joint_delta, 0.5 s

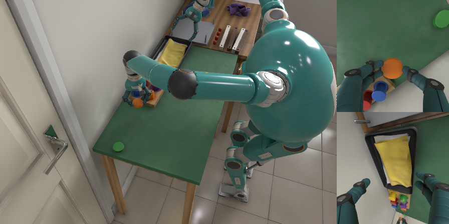R joints 110 98 -85 118 97 -49 -131, 533 -271 137, 40 32 -86, -92 14 -38, 100, tips 0 -59 146, 12 58 147, -12 57 147. L joints 131 67 -112 86 -66 72 82, 577 262 102, -1 0 -100, 71 70 0, 38, tips 0 28 145, 12 -27 147, -12 -28 146. Torso joints 389. Base. Camera 181 1010 1009, 21 -62 -76, -94 -33 1

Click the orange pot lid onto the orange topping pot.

R500500500500501500500501t500500500i500500500m500500500 L524420502516516485589485t500467486i500527490m500528490 B500500500
